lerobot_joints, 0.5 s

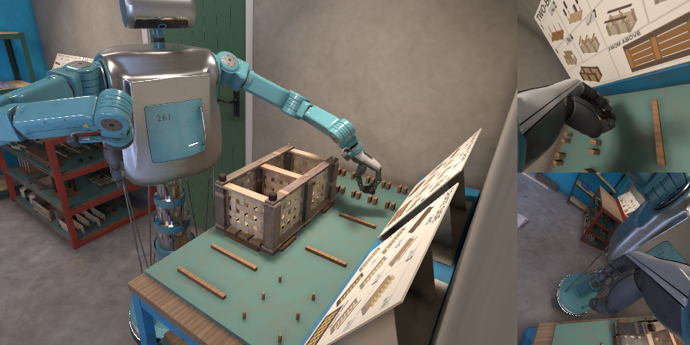R joints 82 54 -74 108 121 -110 -105, 332 -258 279, 0 0 -100, -97 25 0, 38, tips 15 20 124, 24 73 125, 6 73 126. L joints 48 52 -47 77 27 -74 75, 553 491 117, 1 0 -100, -60 -80 0, 14, tips 15 -33 124, 23 -62 125, 5 -61 125. Torso joints 374. Base. Camera 1136 -449 655, -71 56 -43, 61 79 2
{"right_j1.pos": 82.5, "right_j2.pos": 54.3, "right_j3.pos": -74.3, "right_j4.pos": 107.5, "right_j5.pos": 120.9, "right_j6.pos": -110.2, "right_j7.pos": -104.7, "right_grip.pos": 39, "right_thumb_x.pos": 15.1, "right_thumb_y.pos": 20.4, "right_thumb_z.pos": 124.3, "right_index_x.pos": 23.9, "right_index_y.pos": 73.0, "right_index_z.pos": 125.4, "right_middle_x.pos": 6.0, "right_middle_y.pos": 73.4, "right_middle_z.pos": 125.7, "left_j1.pos": 47.8, "left_j2.pos": 51.6, "left_j3.pos": -46.8, "left_j4.pos": 76.6, "left_j5.pos": 27.5, "left_j6.pos": -74.4, "left_j7.pos": 74.6, "left_grip.pos": 14, "left_thumb_x.pos": 15.4, "left_thumb_y.pos": -32.8, "left_thumb_z.pos": 123.5, "left_index_x.pos": 23.2, "left_index_y.pos": -62.0, "left_index_z.pos": 125.2, "left_middle_x.pos": 4.6, "left_middle_y.pos": -61.3, "left_middle_z.pos": 124.7, "t1.pos": 374.1, "forward.pos": 0.0, "left.pos": 0.0, "turn_left.pos": 0.0}

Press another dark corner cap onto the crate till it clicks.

{"right_j1.pos": 82.5, "right_j2.pos": 54.2, "right_j3.pos": -74.3, "right_j4.pos": 107.6, "right_j5.pos": 120.8, "right_j6.pos": -110.2, "right_j7.pos": -104.6, "right_grip.pos": 40, "right_thumb_x.pos": 15.0, "right_thumb_y.pos": 19.8, "right_thumb_z.pos": 124.4, "right_index_x.pos": 23.9, "right_index_y.pos": 73.2, "right_index_z.pos": 125.4, "right_middle_x.pos": 5.9, "right_middle_y.pos": 73.4, "right_middle_z.pos": 125.7, "left_j1.pos": 45.2, "left_j2.pos": 62.2, "left_j3.pos": -39.2, "left_j4.pos": 105.1, "left_j5.pos": 33.5, "left_j6.pos": -103.8, "left_j7.pos": 92.3, "left_grip.pos": 0, "left_thumb_x.pos": 18.9, "left_thumb_y.pos": -65.0, "left_thumb_z.pos": 109.0, "left_index_x.pos": 20.6, "left_index_y.pos": -44.4, "left_index_z.pos": 118.2, "left_middle_x.pos": 5.0, "left_middle_y.pos": -45.4, "left_middle_z.pos": 116.8, "t1.pos": 374.1, "forward.pos": 0.0, "left.pos": 0.0, "turn_left.pos": 0.0}
